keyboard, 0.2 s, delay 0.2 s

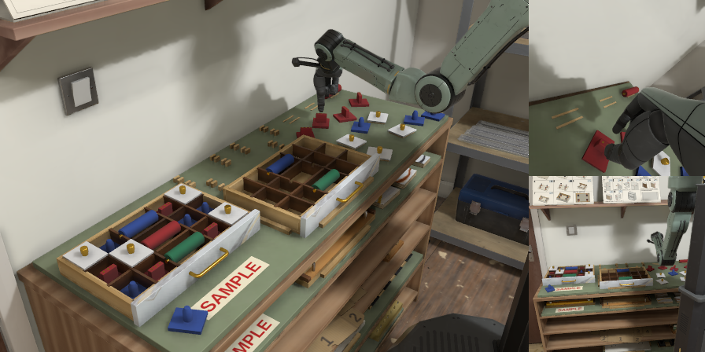R 181 688 1604, 0 100 0, 15 0 99, 11, tips 20 35 149, 21 77 150, 8 53 90, -13 49 79. Base. Camera 777, 0 51 86, 100 1 0

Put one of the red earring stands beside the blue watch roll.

> d2 f4 s1 x1 middle 0 -1 0
